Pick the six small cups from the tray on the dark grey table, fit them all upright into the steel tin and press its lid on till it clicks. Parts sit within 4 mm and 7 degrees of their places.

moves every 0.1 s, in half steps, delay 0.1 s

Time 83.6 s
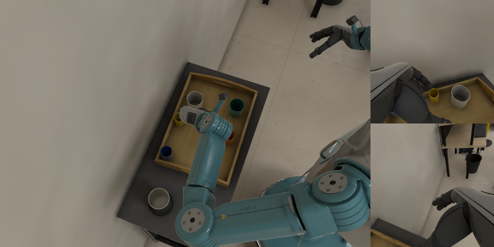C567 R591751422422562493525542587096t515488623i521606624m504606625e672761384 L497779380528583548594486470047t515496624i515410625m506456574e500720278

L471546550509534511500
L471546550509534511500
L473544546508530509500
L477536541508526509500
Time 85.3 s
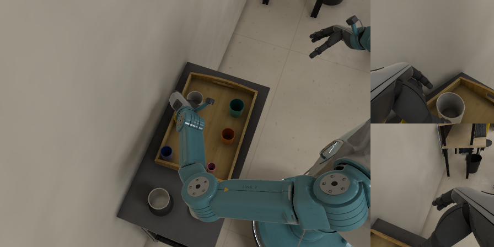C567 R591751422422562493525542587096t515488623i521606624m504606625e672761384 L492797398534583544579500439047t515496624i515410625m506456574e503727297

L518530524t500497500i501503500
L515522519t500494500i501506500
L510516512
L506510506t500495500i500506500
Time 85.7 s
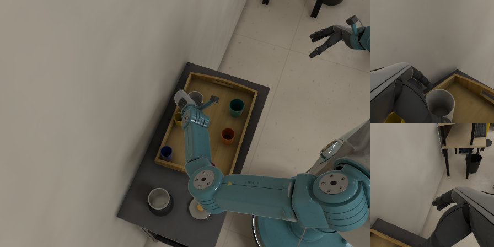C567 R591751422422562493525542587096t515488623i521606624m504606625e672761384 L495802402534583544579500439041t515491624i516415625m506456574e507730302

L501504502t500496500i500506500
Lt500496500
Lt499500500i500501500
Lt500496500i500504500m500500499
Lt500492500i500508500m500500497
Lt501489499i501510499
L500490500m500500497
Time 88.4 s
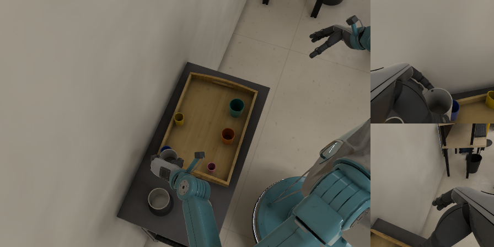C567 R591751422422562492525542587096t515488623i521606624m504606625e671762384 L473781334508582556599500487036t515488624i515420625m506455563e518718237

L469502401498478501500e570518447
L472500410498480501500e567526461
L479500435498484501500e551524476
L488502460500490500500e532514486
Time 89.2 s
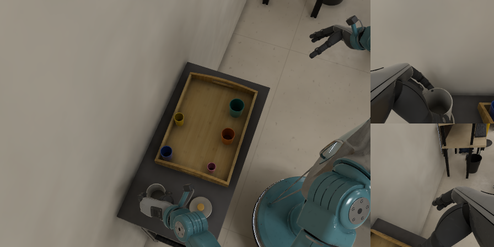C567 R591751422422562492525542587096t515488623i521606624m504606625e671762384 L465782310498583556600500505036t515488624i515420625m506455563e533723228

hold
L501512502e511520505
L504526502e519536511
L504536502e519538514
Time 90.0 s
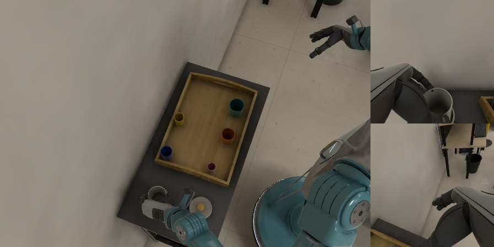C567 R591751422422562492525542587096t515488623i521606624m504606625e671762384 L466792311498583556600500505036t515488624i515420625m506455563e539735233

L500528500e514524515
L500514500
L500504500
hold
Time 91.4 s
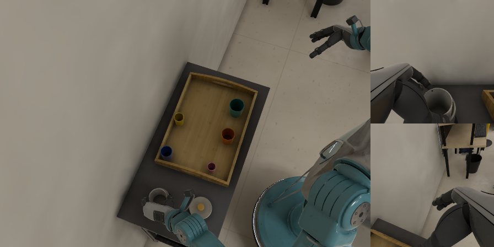C567 R591751422422562493525542587096t515488623i521606624m504606625e671762384 L466798311498583556600500505037t515489624i515419626m506455563e541738235

Li500498500
Lt500503500i500497500
Lt500503500i500497500
Li500497500m500501505
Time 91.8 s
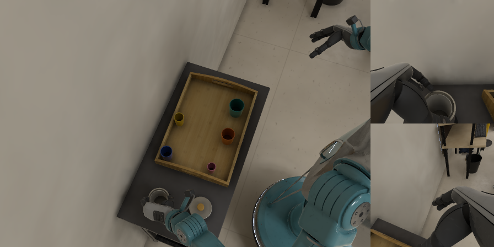C567 R591751422422562493525542587096t515488623i521606624m504606625e671762384 L466797311498583556600500505041t515491624i515416625m506455563e541738235

Lm500501506
L501492502m500499507
L502478503m500500506
L513472516500506500500m500500505
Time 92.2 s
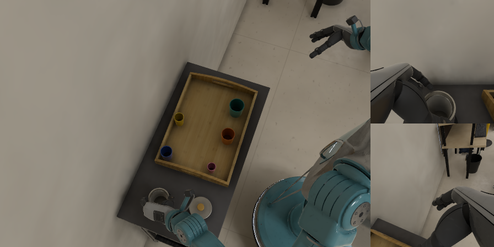C567 R591751422422562492525542587096t515488623i521606624m504606625e671762384 L466796311498583556600500505044t515493624i515414626m506456569e541738234

L527474537500514500500m500501504
L542482561498520501500t500499500
L555492576498526501500
L560498585500530500500
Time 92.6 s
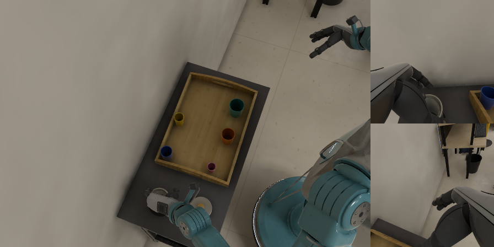C567 R591751422422562493525542587096t515488623i521606624m504606625e671762384 L473792320503583555600500494043t515493624i515414625m506456574e539738235

L562502586500530500500
L563502588500530500500
L563500588500532500500
L563498588500532500500
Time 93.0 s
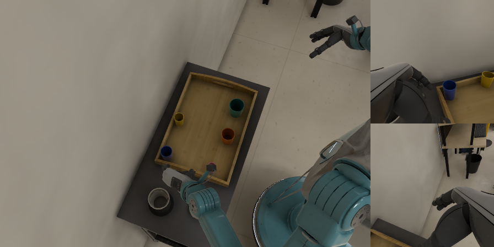C567 R591751422422562493525542587096t515488623i521606624m504606625e671762384 L486792338515583553596501472043t515493624i515414625m506456574e533740242

L563500588497530499500
L563502588497530499500
L563500588500530500500
L562500586500530500500
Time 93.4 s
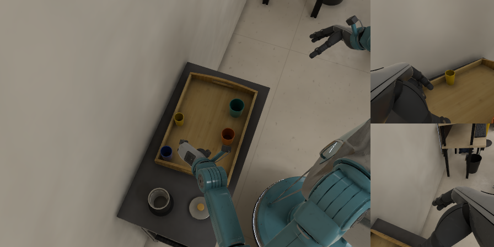C567 R591751422422562493525542587096t515488623i521606624m504606625e671762384 L500792357526584547588500452043t515493624i515414625m506456574e528745253

L563500588500530500500e486526569
L563500588500530500500e489524574
L563500588500530500500e489520579
L557500580500528500500e490514576
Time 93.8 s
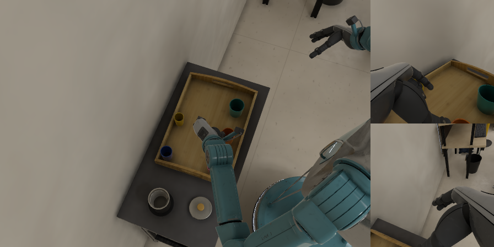C567 R591751422422562493525542587096t515488623i521606624m504606625e671762384 L514792375535585540575500434043t515493624i515414625m506456574e525750269

L551500570498526501500e493510569
L538500554500520500500
L524498537500512500500
L513500520500506500500
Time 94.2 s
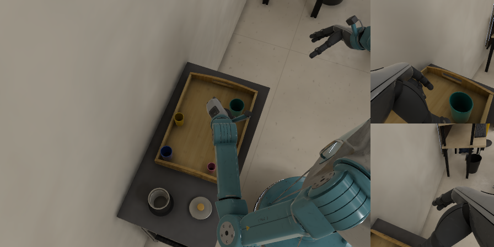C567 R591751422422562493525542587096t515488623i521606624m504606625e671762384 L524792388541585533563500422043t515493624i515414625m506456574e524751280

L505500508
L504500502
hold
hold
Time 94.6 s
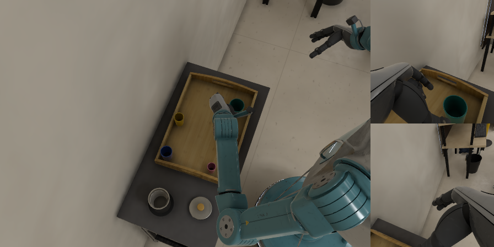C567 R591751422422562493525542587096t515488623i521606624m504606625e671762384 L525792390541585533562500421043t515493624i515414625m506456574e525751282

hold
L505508504
L511518510
L517528515
L521532517
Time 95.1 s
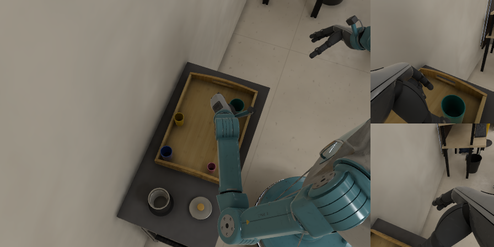C567 R591751422422562493525542587096t515488623i521606624m504606625e671762384 L527795391542585533562500421043t515493624i515414625m506456574e527753283

L524534518
L524534518t500498500i500502500
L519526514t500495500i500504500
L512518511i500504500
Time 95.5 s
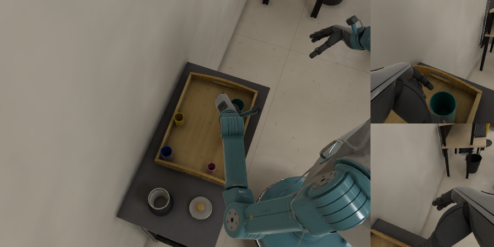C567 R591751422422562493525542587096t515488623i521606624m504606625e671762384 L532802395542585532561500421041t515492624i515415625m506456574e531756287

L506510506500500500500t500496500i500505500
Lt500496500i500505500
Li500505500
Lt500497500i500505500
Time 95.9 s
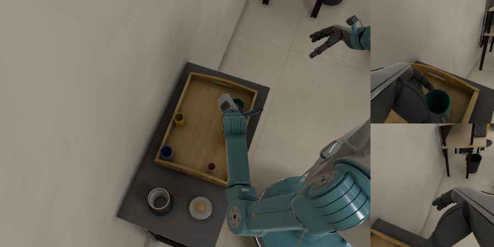C567 R591751422422562493525542587096t515488623i521606624m504606625e671762384 L533804396542585532561500421034t515487624i515420626m506456574e531756288

Lt500499500i500502500
Lt501495500i501505500m500500499
Lt501491499i501509499m500500497
L499490498t501490499i501510499
L499476498t501488498i501512498m500500497
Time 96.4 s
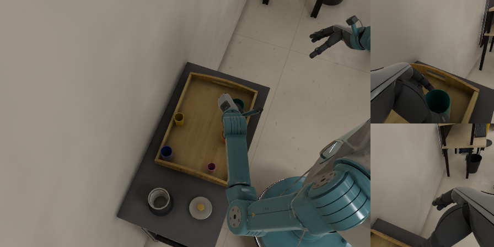C567 R591751422422562492525542587096t515488623i521606624m504606625e671762384 L533803396542585532561500421032t515486624i515422626m506456572e531756288

L495454496m500500497
L492430491500498500500t500489499m500500497e487492487
L480420473500492500500m500500497
L463424450500484500500
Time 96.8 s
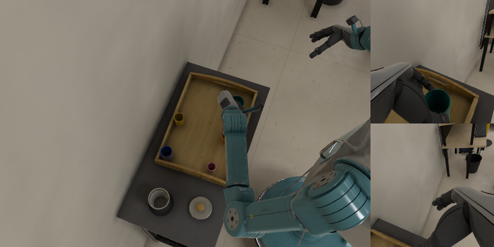C567 R591751422422562492525542587096t515488623i521606624m504606625e671762384 L532792394541585533563500422031t515486624i515423625m506456569e529754285

L447442430500478500500t501488499m500500497
L439466418499476498500
L435486411499474498500e497480416
L431498409500472500500m500500497
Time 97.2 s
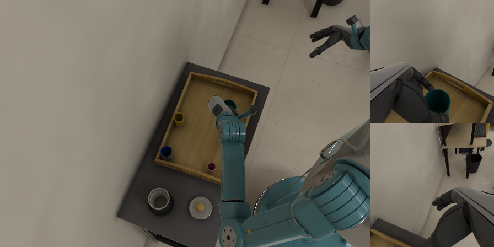C567 R591751422422562492525542587096t515488623i521606624m504606625e671762384 L520782379535585539574500433031t515486624i515423625m506456566e525750269

L431502409500472500500
L431502409500472500500
L431502409500470500500m500499499
L431502409500470500500e516466430
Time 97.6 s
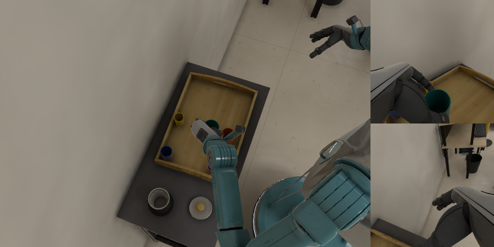C567 R591751422422562492525542587096t515488623i521606624m504606625e671762384 L505782360527585546587500450031t515486624i515423625m506456563e526743252

L432502408500472500500e519466437
L432502408498472501500e520468444
L431502409498472501500e522470450
L431502409500472500500
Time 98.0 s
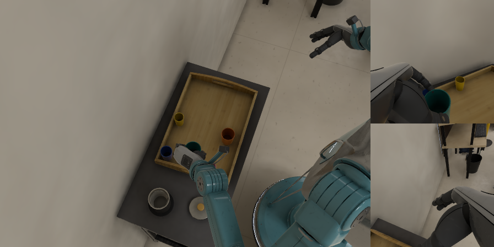C567 R591751422422562492525542587096t515488623i521606624m504606625e671762384 L490782341517585550595500469032t515486624i515423625m506455563e530736239

L431502409500470500500
L432502411498470501500
L437502415498472501500
L445500426498476501500
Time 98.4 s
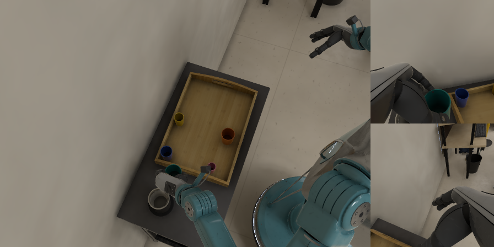C567 R591751422422562492525542587096t515488623i521606624m504606625e672761384 L475782323506585553599500489032t515486624i515423625m506455563e535731232

L457500442500482500500
L470502462500488500500
L484502479
L492500491498496501500
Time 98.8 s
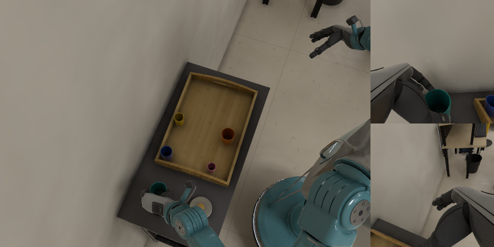C567 R591751422422562492525542587096t515488623i521606624m504606625e672761384 L466782312500585553600500501032t515486624i515423625m506455563e536729230

L497500495
L499500498
hold
hold
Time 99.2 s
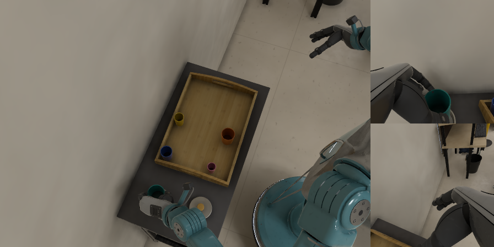C567 R591751422422562492525542587096t515488623i521606624m504606625e672761384 L465782311499585553600500502032t515486624i515423625m506455563e536730230

L500512500
L500524500
L500536500
L501540502
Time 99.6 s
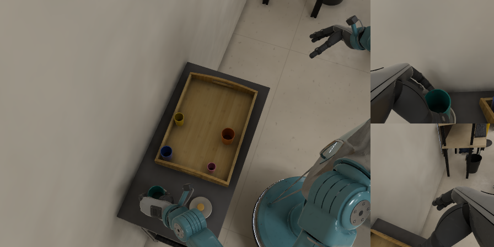C567 R591751422422562493525542587096t515488623i521606624m504606625e672761384 L466787311499585553600500502032t515486624i515423625m506455563e537732231

L500544500
L500542500
L500534500
L500526500
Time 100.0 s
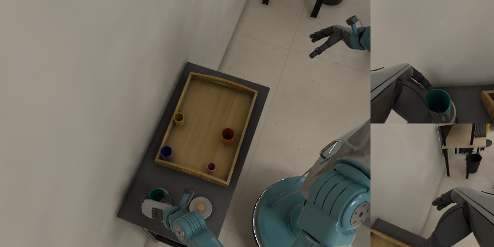C567 R591751422422562493525542587096t515488623i521606624m504606625e671761384 L466795311499585553600500502032t515486624i515423625m506455563e538736234

L500514500
hold
hold
L500502500t500491499i500508499
Lt500497500i500503500
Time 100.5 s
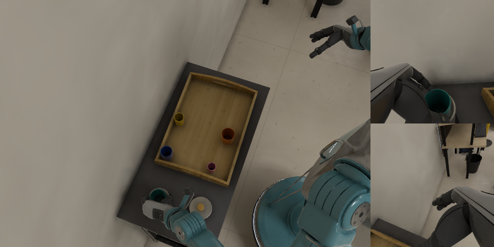C567 R591751422422562493525542587096t515488623i521606624m504606625e672761384 L466797311499585553600500502032t515486624i515423625m506455563e538737234

L499502498t500501500i500499500
hold
Lt500502500i500498500
Lt500502500i500498500
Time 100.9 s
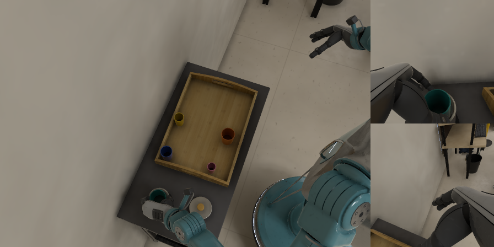C567 R591751422422562492525542587096t515488623i521606624m504606625e672761384 L465798311499585553600500502035t515488624i515421625m506455563e538737234

Lt500504500i500496500
Lm500500501
Lt500501500m500501505
Lm500502507
